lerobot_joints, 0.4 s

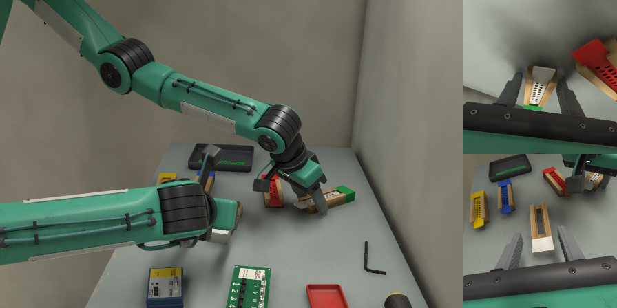R joints 25 32 -38 84 97 -54 107, 600 -115 886, 17 87 -47, 98 -20 1, 54. L joints 50 -14 -29 31 -15 -69 70, 789 40 836, 40 29 -87, -58 81 0, 53. Torso joints 769. Camera 667 -887 1304, -5 93 -37, 100 6 2
{"right_j1.pos": 24.6, "right_j2.pos": 32.3, "right_j3.pos": -38.1, "right_j4.pos": 83.8, "right_j5.pos": 97.3, "right_j6.pos": -54.4, "right_j7.pos": 107.0, "right_grip.pos": 49, "left_j1.pos": 50.0, "left_j2.pos": -14.2, "left_j3.pos": -29.0, "left_j4.pos": 30.7, "left_j5.pos": -14.8, "left_j6.pos": -69.0, "left_j7.pos": 70.3, "left_grip.pos": 49, "t1.pos": 769.1}

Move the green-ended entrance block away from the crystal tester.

{"right_j1.pos": 24.6, "right_j2.pos": 32.2, "right_j3.pos": -38.2, "right_j4.pos": 83.8, "right_j5.pos": 97.5, "right_j6.pos": -54.8, "right_j7.pos": 106.7, "right_grip.pos": 49, "left_j1.pos": 49.9, "left_j2.pos": -14.0, "left_j3.pos": -28.9, "left_j4.pos": 31.8, "left_j5.pos": -14.8, "left_j6.pos": -69.6, "left_j7.pos": 70.0, "left_grip.pos": 49, "t1.pos": 769.2}
